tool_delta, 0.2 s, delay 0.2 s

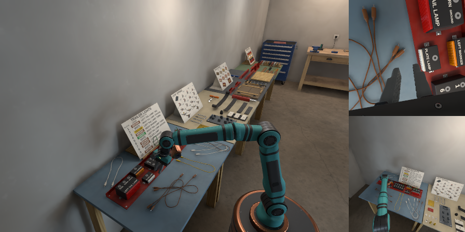R -113 902 919, -28 96 -9, -84 -20 51, 23. Base. Camera 1859, -1 49 87, 100 1 0

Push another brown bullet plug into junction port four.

R569448538503548532500 B500500500
